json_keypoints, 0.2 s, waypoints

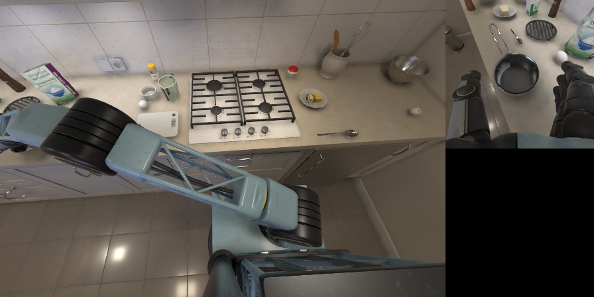R 444 1034 135, 38 72 -58, 88 -47 -1, 152, tips 0 -93 176, 30 90 178, 0 90 178, -30 90 178. Base. Camera 6 202 713, 49 -2 -87, -5 -100 0
{"arm": {"points": [398.6, 947.9, 204.4, 368.1, 1074.9, 135.4, 520.1, 993.7, 134.0], "thumb": [0.0, -93.1, 175.9], "index": [30.3, 90.4, 178.0], "middle": [0.0, 90.3, 178.2], "ring": [-30.3, 90.2, 177.8]}, "base": [0.0, 0.0, 0.000]}

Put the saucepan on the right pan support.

{"arm": {"points": [398.1, 953.1, 200.3, 367.8, 1080.7, 132.4, 519.8, 999.6, 130.6], "thumb": [0.0, -93.0, 175.9], "index": [30.3, 90.2, 177.9], "middle": [0.0, 90.2, 178.2], "ring": [-30.3, 90.2, 177.9]}, "base": [0.1, 0.0, 0.000]}
